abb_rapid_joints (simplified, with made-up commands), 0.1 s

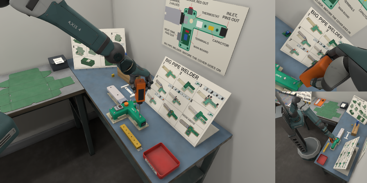R joints 51 32 102 7 2, 456 -463 1042, 2 0 -100, 61 -79 2, 36, tips 14 20 124, 21 73 125, 4 70 125. Torso joints 720. Base. Camera -181 -584 1520, 78 16 -61, 21 -98 1
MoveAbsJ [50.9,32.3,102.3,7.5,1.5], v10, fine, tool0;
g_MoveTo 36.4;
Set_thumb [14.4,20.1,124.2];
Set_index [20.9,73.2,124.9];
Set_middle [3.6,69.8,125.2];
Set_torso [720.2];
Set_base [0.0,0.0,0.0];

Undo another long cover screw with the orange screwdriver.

MoveAbsJ [49.9,29.6,104.8,7.5,1.5], v150, fine, tool0;
g_MoveTo 21.5;
Set_thumb [18.2,54.7,112.3];
Set_index [20.4,52.7,119.1];
Set_middle [4.2,55.2,120.3];
Set_base [-0.1,0.0,0.0];
